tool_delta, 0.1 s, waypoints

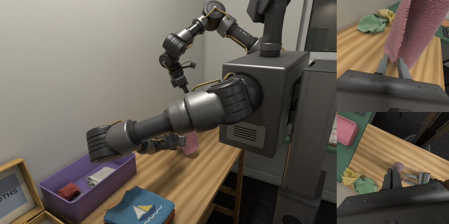R 87 336 1037, 43 90 5, 11 0 -99, 3. L 24 550 979, 20 50 84, 97 0 -24, 27. Base. Camera 662, -2 37 93, 100 4 0

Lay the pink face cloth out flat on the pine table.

R500500500500500500502 L500499502500500500500 B500500500
